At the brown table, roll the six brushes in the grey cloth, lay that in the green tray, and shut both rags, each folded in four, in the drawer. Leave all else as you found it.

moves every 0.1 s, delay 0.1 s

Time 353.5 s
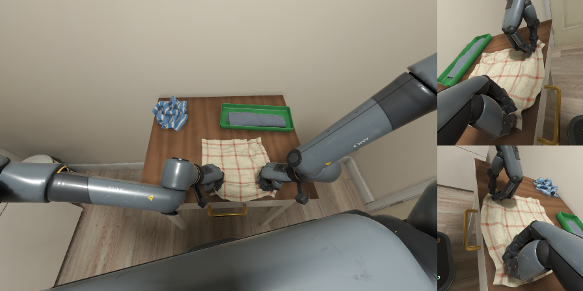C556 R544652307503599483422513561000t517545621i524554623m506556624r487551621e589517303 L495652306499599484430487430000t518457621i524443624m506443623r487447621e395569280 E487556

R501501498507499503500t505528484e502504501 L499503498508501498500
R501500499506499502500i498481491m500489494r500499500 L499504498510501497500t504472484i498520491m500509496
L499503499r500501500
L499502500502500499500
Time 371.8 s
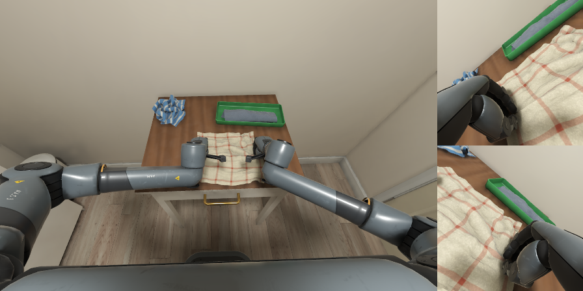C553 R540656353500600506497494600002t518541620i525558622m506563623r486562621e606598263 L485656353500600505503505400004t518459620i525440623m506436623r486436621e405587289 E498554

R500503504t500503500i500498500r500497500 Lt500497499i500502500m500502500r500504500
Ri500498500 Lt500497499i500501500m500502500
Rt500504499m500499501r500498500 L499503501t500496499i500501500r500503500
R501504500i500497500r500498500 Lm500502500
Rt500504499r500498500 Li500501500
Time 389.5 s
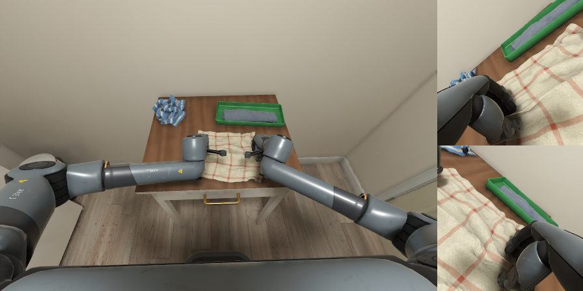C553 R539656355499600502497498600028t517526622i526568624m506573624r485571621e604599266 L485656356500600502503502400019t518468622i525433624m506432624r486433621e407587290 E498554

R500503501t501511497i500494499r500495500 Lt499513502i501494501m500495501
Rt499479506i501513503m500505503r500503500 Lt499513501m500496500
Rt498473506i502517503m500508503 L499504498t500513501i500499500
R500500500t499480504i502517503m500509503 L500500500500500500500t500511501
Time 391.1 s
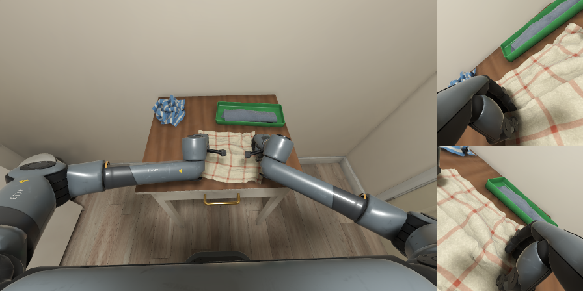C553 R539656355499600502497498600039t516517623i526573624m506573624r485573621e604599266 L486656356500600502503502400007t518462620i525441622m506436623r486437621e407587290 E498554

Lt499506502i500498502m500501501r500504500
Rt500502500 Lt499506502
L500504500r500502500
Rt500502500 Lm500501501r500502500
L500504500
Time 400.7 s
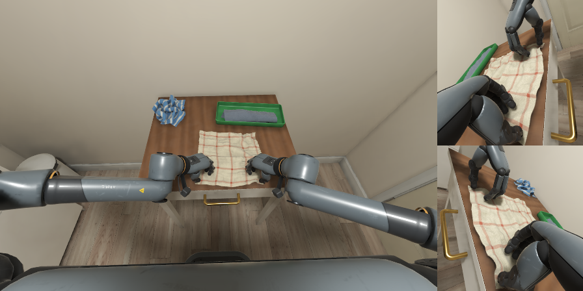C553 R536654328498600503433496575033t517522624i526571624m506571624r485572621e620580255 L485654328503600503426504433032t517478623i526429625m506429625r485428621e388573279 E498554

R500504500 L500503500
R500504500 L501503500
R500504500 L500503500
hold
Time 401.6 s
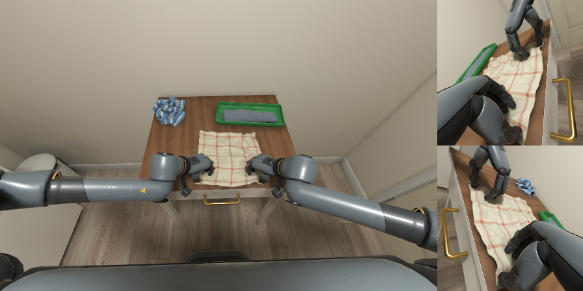C553 R536656328498600503433496574033t516522623i526571624m506571624r485572621e620581256 L486655329503600503426504433033t516478624i526429625m506429625r485428621e389574280 E498554

L499504501500500500500
hold
Rt502500500
Rt501501500r500496500 L500504501t501498500i500502500r501506500
R499503501t501507499i500497500m500499500r500495500 L501503501t501493499i500505499m500502499r501507500
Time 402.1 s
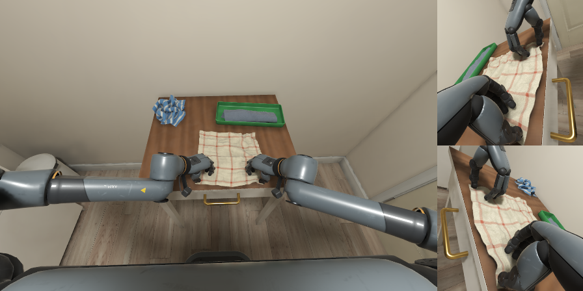C553 R536656328498600503433496574033t516522623i526571624m506571624r485572621e620581256 L486655329503600503425504434033t517478624i526429625m506429625r485428621e389574280 E498554

R498503502t501512498i500494499m500497499 L501503502t500495500i500504500m500505500r500504500
R498503503t502516497i499493499m500496499r500498500 L502503503t500497500i500502500m500501500r500503500
R498503503i500494498m500496499r500498500 L502502503t501494499i500503499m500502500r500503500
R498502503t501508498i500495499m500496500r500497500 L502503503t500496500i500503500m500504500r500502500
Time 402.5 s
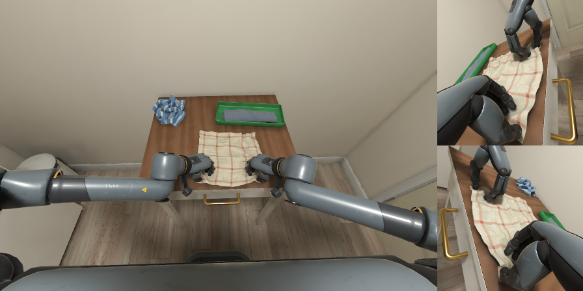C553 R535656329498600503433497575018t517532622i525566624m506569623r486567621e619582256 L486655329503600503425504433026t517475623i525433625m506432624r486434621e389574281 E498554

R498502503i500496499m500496500r500496500 L502502503i500504500r500503500
R498502503t500503500i500497500 L502502503t500498500m500505500
R498502503t500503500i500497500m500498500r500497500 L502502503t500496500i500504500m500505500r501506500
R498503503t500503499i500497500m500498500r500497500 L502502503i500504500m500505500r501506500
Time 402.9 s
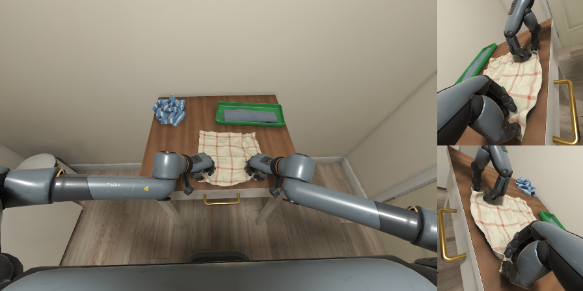C553 R534656330498600503433496574006t518540620i525560622m506563623r486563621e618583257 L487655330503600503425504433018t517472623i525437624m506436624r486438621e390575282 E498554

R498503502t500504499i500497500m500498500r500497500 L502502503t500496500i500504500m500505500r501506499
R499504501m500498500 Lt500496500i500504500m500505500r501506499
Rt500504499i500498500m500498500r500498500 Lt500496500i500504500m500505500r501506500
Rt500505499i500498500 Lt500496500i500505500m500505500
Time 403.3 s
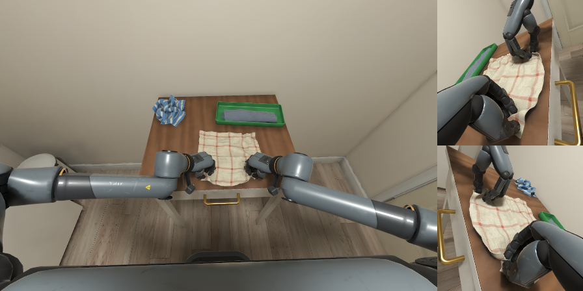C553 R533656331497600503433496574002t518541620i525558622m506561623r486560621e618584258 L488655331503600503425504433008t516467623i525442625m506443625r487445621e391575282 E498554

R501504500i500497500m500498500r500498500 Lt500496500i500505500m500505500r500505500
Lt500496500i500505500m500505500
R501504500t501506498i500496499m500498500r500498500 Lt500496500i500505500m500505500
Rm500498500 Lt501495500i500506499m500504500
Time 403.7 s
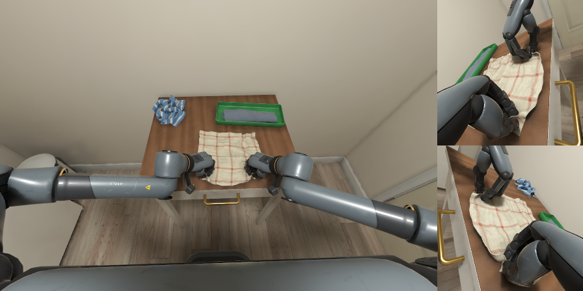C553 R533656331497600504433496574000t518541621i524557623m506559623r486558621e618584258 L488655331503600503425504433000t516464623i524447625m506449625r487451621e391575282 E498554

Lt501496500
Rt501507498r500499500 Lt501491498i499506498m500504498
Ri500496499m500499500 Lt502484494i499510496m500506496
Lt503478492i499514495m500508496
Ri500495499m500499500r500499500 L499503501t503478492
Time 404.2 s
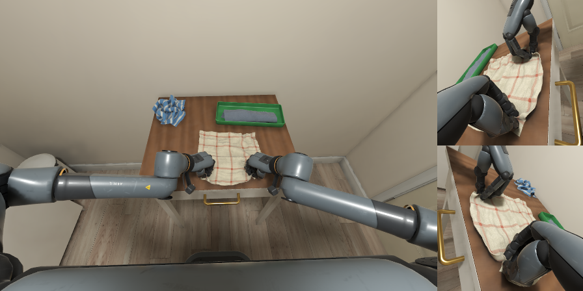C553 R533656331497600504433496574000t518542621i524557623m506557623r487556621e618584258 L488655331503600503425504433000t516463624i524449625m506450626r487452621e391575282 E498554

Rt501507498
Rm500498500 L499504501
Rt501508497i500494498r500499500
hold
Rr500499500
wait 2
R501503500t501509497i499493498m500498499 L499502501
R501500500t501510497 L499500501
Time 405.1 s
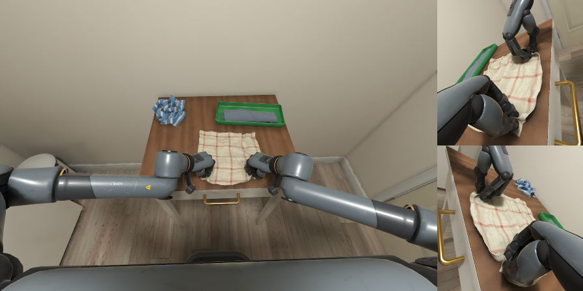C553 R533656331497600504433495574000t518541621i524557624m506556623r487554621e618584258 L488655331503600503425504433000t516463624i524450625m506451626r487452621e391575282 E498554

R501497500 L499496501
R500492500i499492497r500499500 L499492501
R500488500500501500500t501510496m500498499 L500488500t503479492
R501485501 L501485500
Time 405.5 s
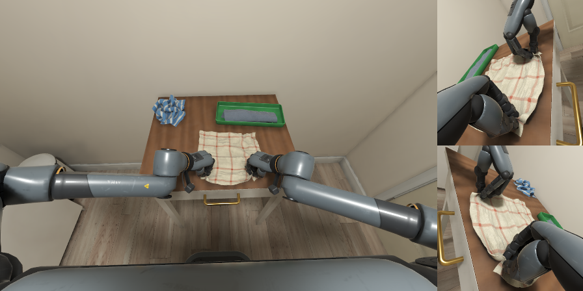C553 R533654330498600503434496575000t517542622i524558624m506556623r487553621e618582257 L488653331503600503426504433000t516463624i524450625m506451626r487452621e390574282 E498554

R503482502499500500500 L503482502499500500500
R504481503498499500500 L505482503498500500500
R506481504498499500500 L507481503497500500500
R507480504498499500500 L507480504
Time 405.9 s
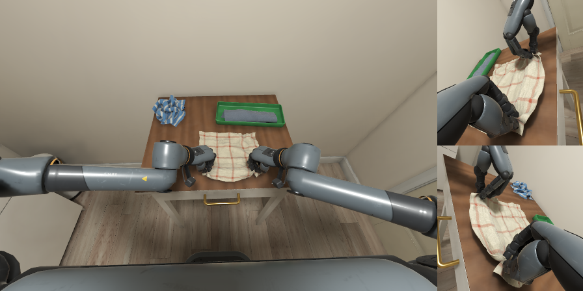C553 R535646331498600501433497575000t517542621i524558624m506556623r487553621e621577259 L490645331503600501426503433000t516463624i524450625m506451626r487452621e390569284 E498554

R508479504497499500500 L507480503498500500500
R507479505497499500500 L507480503497499500500
R507480505497499500500 L507479504497499500500
R507480504 L508480504498500500500e503484509
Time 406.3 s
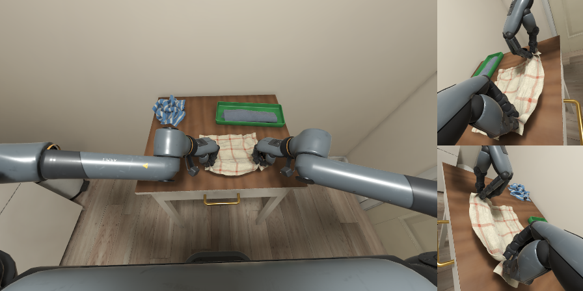C553 R538637333498600497433500574000t517542621i524558624m506556623r487553621e623567262 L493636333503600497426500433000t516463624i524450625m506451626r487452621e391564288 E498554

R508480504498499500500 L508480503498500500500e504484509
R508480504497499500500 L508480502498500500500e505487508
R508480502497499500500 L508480502497500500500e504487507
R509480502497499500500 L508480502497499500500e505488507
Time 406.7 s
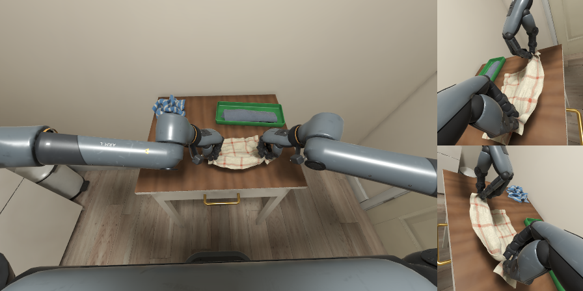C553 R542628335498600494432503573000t517542621i524558624m506556623r487553621e624558263 L496628334503600494426498433000t516463624i524450625m506451626r487452621e393557291 E498554

R510480501497500500500 L509480501497499500500e505486507
R510481500497500500500 L509481500497500500500
R510481499497500500500 L510481499497500500500
R510481499497500500500 L510481498497500499500
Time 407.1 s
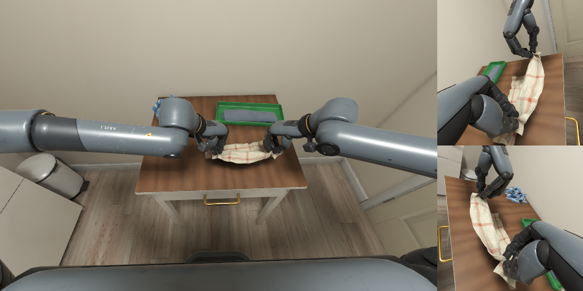C553 R546620335497599489431506572000t517542621i524558624m506556623r487553621e625549261 L500619334503599489427495432000t515463624i524450625m506451626r487452621e395551295 E498554

R510481498497500500500 L510481498497500499500
R510481498497500500500 L510481498497500500500
R510481498497500500500 L510481498497500500500
R511481498496500499500 L510481498497500500500
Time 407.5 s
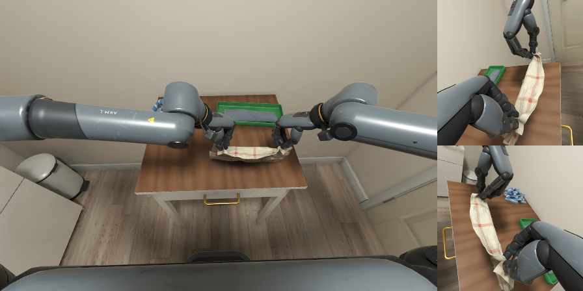C553 R550611334497599485431509572000t517542621i524558624m506556623r487553621e625540259 L504611333504599485427492432000t515463624i524450625m506451626r487452621e398547297 E498554

R511481498496500499500 L510482497497500500500
R511481497497500500500 L510482497497500500500
R510482496497500500500 L510481497497500500500
R510482495496500500500 L510481496497500500500
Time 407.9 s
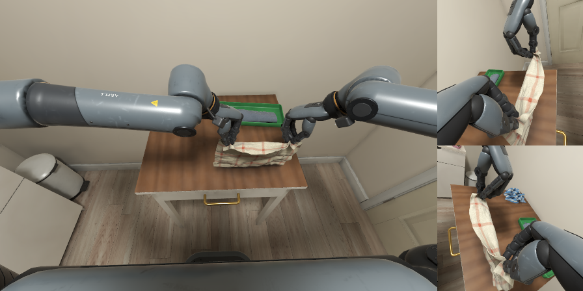C553 R555603333498598481432513572000t517542621i524558624m506556623r487553621e625533255 L509603332504598480427489433000t515463624i524450625m506451626r487452621e401543299 E498554

R510481495496500500500 L509482495496500500500e507488504
R510482494496500500500 L509483494496500500500
R509484493496500500500 L509484493496500500500
R508486493496500500500 L508486493496500499500
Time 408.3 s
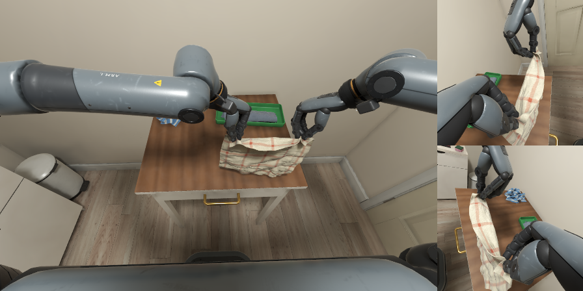C553 R560595330498597475432517571000t517542621i524558624m506556623r487553621e623527252 L513595329504597475427485433000t515463624i524450625m506451626r487452621e404538301 E498554

R507488494496500500500 L506489494497500499500
R506490495497500500500 L505490495497500500500
R504492496497499499500 L504492496
R503494497 L504494497499500500500
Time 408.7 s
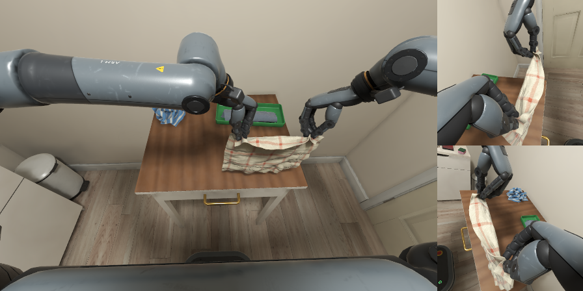C553 R562590328498596471432520570000t517542621i524558624m506556623r487553621e622523249 L515590327504595470427483434000t515463624i524450625m506451626r487452621e406536303 E498554

R503496498499500500500 L503496498499500500500
R502497499 L501497499
R501499499499500500500
hold
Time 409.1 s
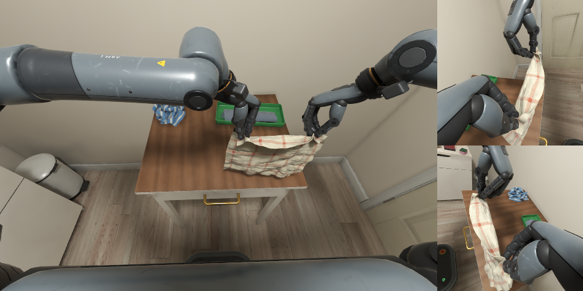C553 R563588327498595469431521570000t517542621i524558624m506556623r487553621e622522248 L517588326504595469427482434000t515463624i524450625m506451626r487452621e407536303 E498554

R500500500 L500500500
hold
hold
hold
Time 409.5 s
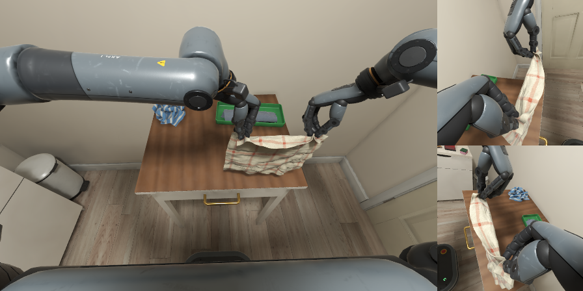C553 R564588327498595468431522569000t517542621i524558624m506556623r487553621e622522248 L517588326504595469427482434000t515463624i524450625m506451626r487452621e407536303 E498554

hold
hold
hold
hold
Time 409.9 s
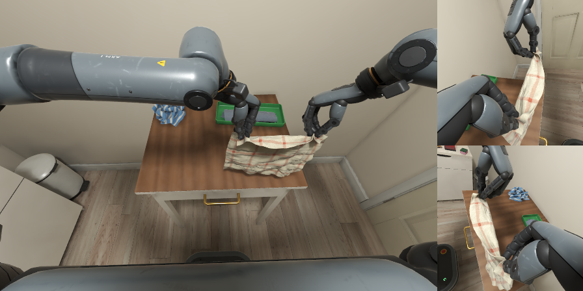C553 R564588327498595468431522569000t517542621i524558624m506556623r487553621e622522249 L517588326504595469427482434000t515463624i524450625m506451626r487452621e407536303 E498554

hold
hold
hold
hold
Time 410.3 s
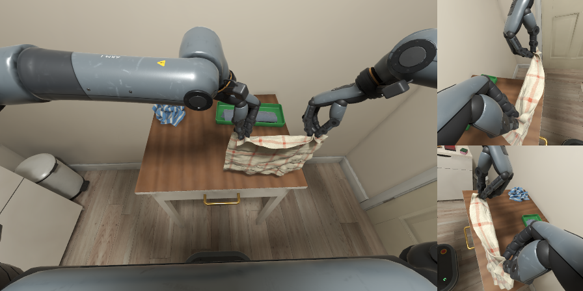C553 R564588327498595468431522569000t517542621i524558624m506556623r487553621e622522249 L517588326504595469427482434000t515463624i524450625m506451626r487452621e407536303 E498554

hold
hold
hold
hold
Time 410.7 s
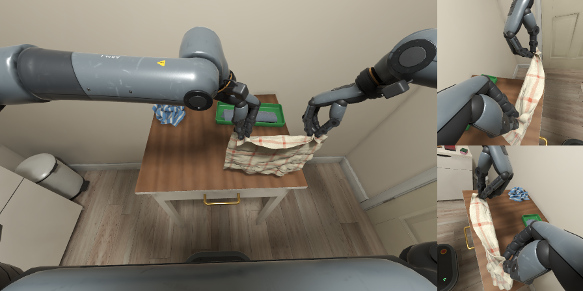C553 R564588327498595468431522569000t517542621i524558624m506556623r487553621e622522249 L517588326504595469427482434000t515463624i524450625m506451626r487452621e407536303 E498554

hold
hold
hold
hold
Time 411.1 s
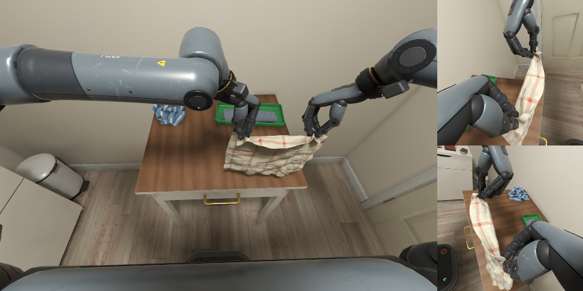C553 R564588327498595468431522569000t517542621i524558624m506556623r487553621e622522249 L517588326504595469427482434000t515463624i524450625m506451626r487452621e407536303 E498554

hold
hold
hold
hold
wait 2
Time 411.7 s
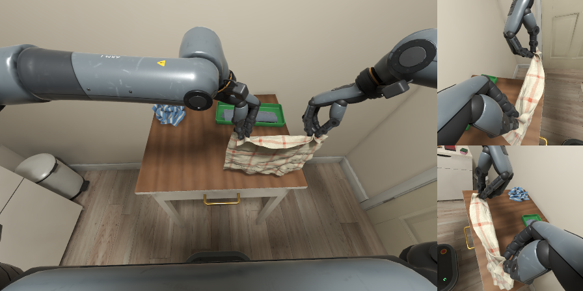C553 R564588327498595468431522569000t517542621i524558624m506556623r487553621e622522249 L517588326504595469427482434000t515463624i524450625m506451626r487452621e407536303 E498554

R500503499 L500503498
R500507497 L500507497499501500500
R500512497501500500500 L500512496
R500516499 L500516498
R500519504502500501500 L501519503502500500500
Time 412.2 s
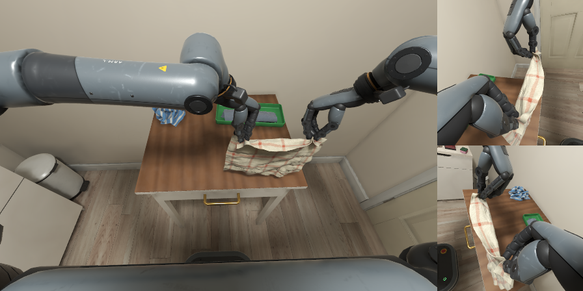C553 R564591326498595469431522570000t517542621i524558624m506556623r487553621e622522248 L517591325504595468426481435000t515463624i524450625m506451626r487452621e407537303 E498554

R500521509503500501500 L500521509503500500500
R500521513503500500500 L500522513503500500500e501509502
R499520515502500500500 L500521514503500500500e502506502
R499520516503500500500 L499520516503500500500
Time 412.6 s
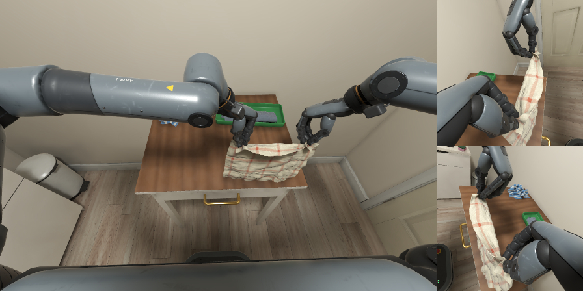C553 R564599329498596471431519570000t517542621i524558624m506556623r487553621e624527252 L517599327504596471426483435000t515463624i524450625m506451626r487452621e408541304 E498554

R500519517503500500500 L499518517503500500500
R500516519504500500500 L499517518503500500500
R499516519504500500500e501517513 L499516519503500500500
R500516519503500500500 L499516520503499500500
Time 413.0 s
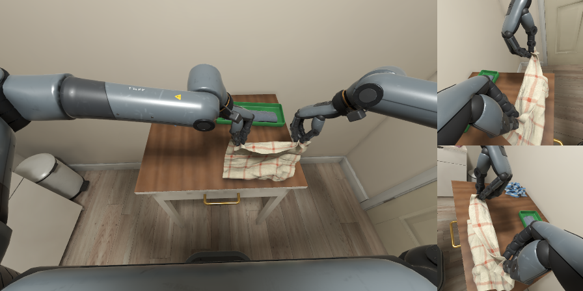C553 R563608337497597476431516571000t517542621i524558624m506556623r487553621e625537257 L517608335504597475426486434000t515463624i524450625m506451626r487452621e410545305 E498554

R500515520503500500500 L499516520503500500500
R499515520504500500500 L499514520504500500500
R499513521504501500500 L499514520503500500500
R500513521503501500500 L499514521503500500500
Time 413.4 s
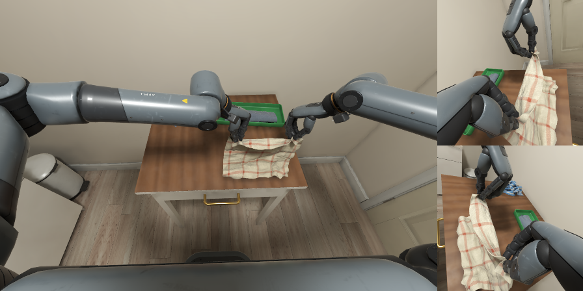C553 R563615346497598480431512571000t517542621i524558624m506556623r487553621e625545263 L516615344504598480426489433000t515463624i524450625m506451626r487452621e412549307 E498554

R500512522503500500500 L499513522503500500500
R499512522 L500512522503500500500
R499512522502500500500 L499512522
R499511522503500500500 L499512523502499500500
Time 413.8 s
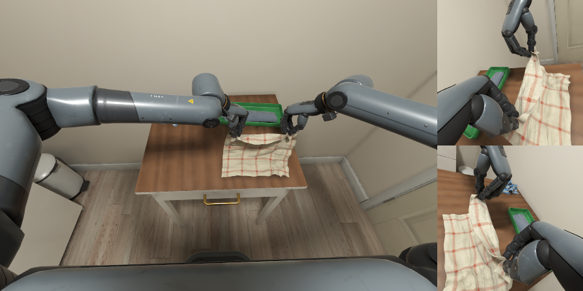C553 R563621356497599484431510572000t517542621i524558624m506556623r487553621e622554270 L516621354503599484426491433000t515463624i524450625m506451626r487452621e416552308 E498554

R500510522 L499511522503499500500
R500511521502500500500 L499510521
R499510519503500500500 L499509519502500500500e511502504
R499507516 L499508516
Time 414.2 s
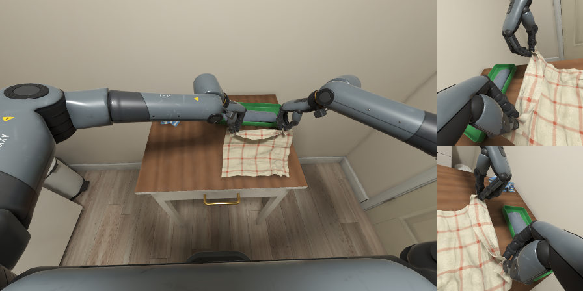C553 R562626366497599487431508572000t517542621i524558624m506555623r487553621e619561276 L516626364503599486426493433000t515463624i524450625m506451626r487452621e420556310 E498554

R500506512 L499506512502500500500
R500504508 L500504508
R500502505501500499500 L500502505
R500500503 L500501502
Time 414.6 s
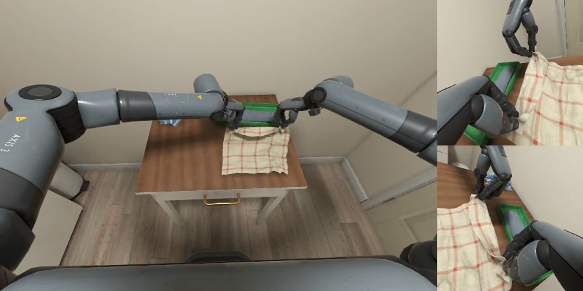C553 R562629371497599488431506572000t517542621i524558624m506555623r487553621e616564280 L516629370503599488426495433000t515463624i524450625m506451626r487452621e423557310 E498554

R500500501501500500500
hold
hold
hold
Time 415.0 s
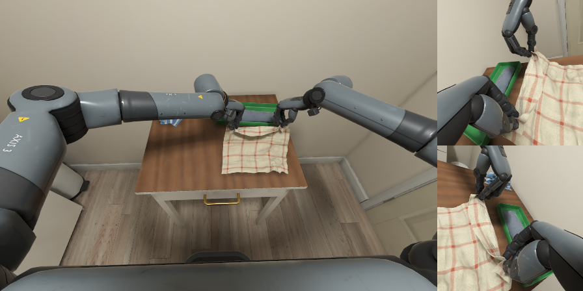C553 R562629372498599490431506572000t517542621i524558624m506555623r487553621e616564281 L516630371504599488426495432000t515463624i524450625m506451626r487452621e424557311 E498554

hold
R500502498499500500500 L499502499
R500504496 L499504497
R499508494498500500500 L499508495499500500500
R499510492498500500500 L498510493498500500500
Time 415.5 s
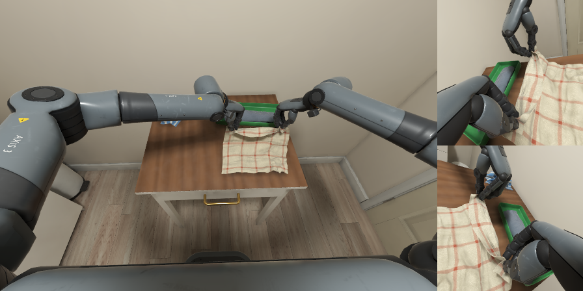C553 R562631371497599489431507572000t517542621i524558624m506555623r487553621e616565280 L516631370504599488426495432000t515463624i524450625m506451626r487452621e423558310 E498554

R499512490497500500500 L498513490497500500500
R499513488497500500500 L498514488497500500500
R499514486496500500500 L499513487497500500500
R499513486496500500500 L499512486496500500500
